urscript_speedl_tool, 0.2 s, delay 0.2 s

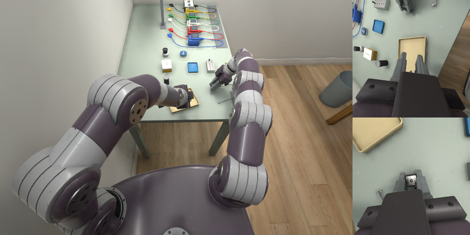R 206 711 635, -46 89 0, 1 0 100, 24. L 53 618 487, 31 74 59, 16 57 -80, 24. Camera 740, 0 86 52, 100 0 0

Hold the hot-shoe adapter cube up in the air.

speedl(in_tool([0.033, -0.010, -0.064, 0.05, 0.12, 0.52]), a=5) # right
rq_move(216) # right
speedl(in_tool([0.053, -0.025, 0.017, -0.20, -0.05, -0.94]), a=5) # left
rq_move(190) # left
